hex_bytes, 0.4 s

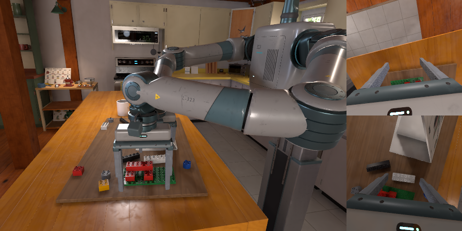R -60 392 745, -5 97 24, 98 0 21, 112. L -67 350 456, 0 100 0, -100 0 -10, 109. Base. Camera 1430, 1 32 95, 100 -3 0

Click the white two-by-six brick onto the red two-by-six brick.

7D57F18CB8008008001FA800800800800800800251800800800
